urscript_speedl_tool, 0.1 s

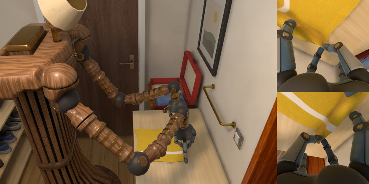R 295 1165 1030, 19 98 -3, 97 -19 -17, 0, tips 0 -16 177, 115 0 177, 0 4 179, -115 0 177. L 282 1164 1282, 19 98 -4, -97 20 16, 1, tips 0 12 178, 115 0 177, 0 -9 180, -116 0 177. Base. Camera 1341, 0 58 81, 100 1 0

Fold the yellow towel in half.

speedl(in_tool([-0.014, -0.061, -0.089, -0.19, 0.01, 0.00]), a=5) # right
rq_move(255) # right
set_thumb([0.000, 0.000, 0.000]) # right
set_index([0.000, 0.000, 0.000]) # right
set_middle([0.000, 0.000, 0.000]) # right
set_ring([0.000, 0.000, 0.000]) # right
speedl(in_tool([0.014, 0.060, -0.086, 0.20, 0.02, -0.01]), a=5) # left
rq_move(255) # left
set_thumb([0.000, 0.000, 0.000]) # left
set_index([0.000, 0.000, 0.000]) # left
set_middle([0.000, 0.000, 0.000]) # left
set_ring([0.000, 0.000, 0.000]) # left
set_base([0.000, 0.000, 0.00])
